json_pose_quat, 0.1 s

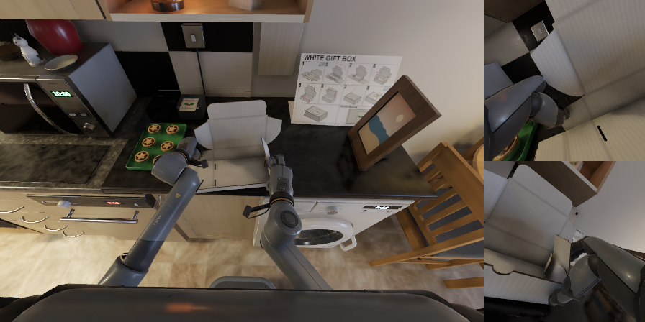R 469 -97 74, 64 2 -76, 75 -20 63, 81, tips 16 -2 124, 28 95 125, 6 96 124, -13 40 66. L 574 168 54, 37 -20 -91, -92 -18 -34, 0, tips 16 -43 121, 24 -57 126, 6 -56 125, -14 -43 56. Base. Head 1 52. Camera 124 1 590, 61 1 -79, 1 -100 0
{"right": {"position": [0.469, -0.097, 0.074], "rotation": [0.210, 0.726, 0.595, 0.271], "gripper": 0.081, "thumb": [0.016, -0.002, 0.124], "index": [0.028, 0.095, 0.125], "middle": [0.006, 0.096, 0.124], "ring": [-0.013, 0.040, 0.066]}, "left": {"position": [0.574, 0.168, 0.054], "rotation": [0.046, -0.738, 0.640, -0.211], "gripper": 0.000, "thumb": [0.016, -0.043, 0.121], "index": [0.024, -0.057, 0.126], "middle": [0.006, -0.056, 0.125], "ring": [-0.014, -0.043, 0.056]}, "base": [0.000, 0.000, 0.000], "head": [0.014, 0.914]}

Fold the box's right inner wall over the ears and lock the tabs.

{"right": {"position": [0.475, -0.091, 0.075], "rotation": [0.211, 0.696, 0.629, 0.276], "gripper": 0.060, "thumb": [0.018, 0.013, 0.126], "index": [0.028, 0.089, 0.126], "middle": [0.006, 0.090, 0.125], "ring": [-0.013, 0.040, 0.064]}, "left": {"position": [0.574, 0.167, 0.050], "rotation": [0.047, -0.738, 0.641, -0.206], "thumb": [0.021, -0.069, 0.108], "index": [0.022, -0.035, 0.117], "middle": [0.006, -0.041, 0.117], "ring": [-0.013, -0.043, 0.056]}}
